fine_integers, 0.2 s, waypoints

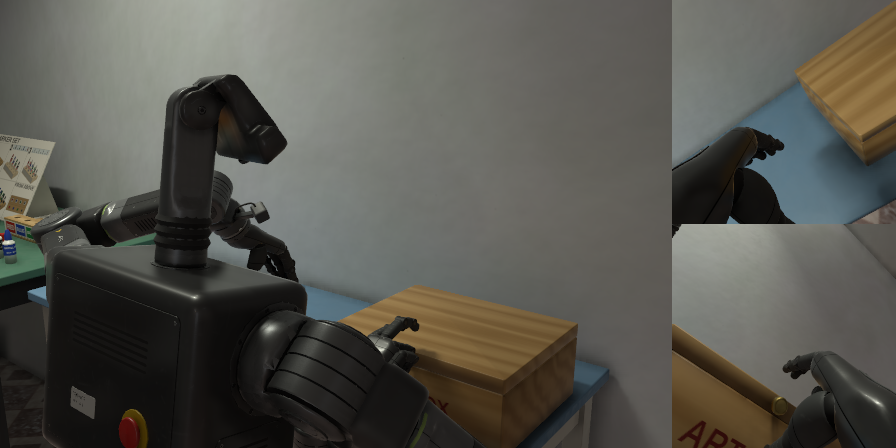R 422 -61 124, 92 0 -39, 39 0 92, 96, tips 15 -11 123, 24 105 124, 7 105 125, -10 40 66, -22 39 59. L 424 226 176, 0 -10 -99, -100 0 0, 96, tips 15 12 123, 21 -104 125, 4 -106 125, -13 -107 122, -27 -101 104. Base. Camera -436 -654 615, 74 62 -25, 64 -77 -1
42171,-6149,12424,14931,14976,9956,9600,1528,-1146,12326,2409,10519,12429,669,10540,12530,-1005,3978,6614,-2153,3930,5946,42372,22562,17604,21665,-21717,1145,9600,1542,1174,12267,2100,-10415,12475,355,-10637,12530,-1307,-10729,12190,-2718,-10102,10399,0,0,0

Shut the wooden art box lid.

42404,-6148,12312,14928,14975,9957,9563,1536,-1143,12327,2402,10526,12426,663,10561,12527,-1012,3981,6591,-2117,3942,5913,42616,22565,17489,21656,-21706,1124,9546,1532,1113,12316,2102,-10560,12414,360,-10614,12512,-1300,-10665,12194,-2786,-10416,10192,-1979,4,-2
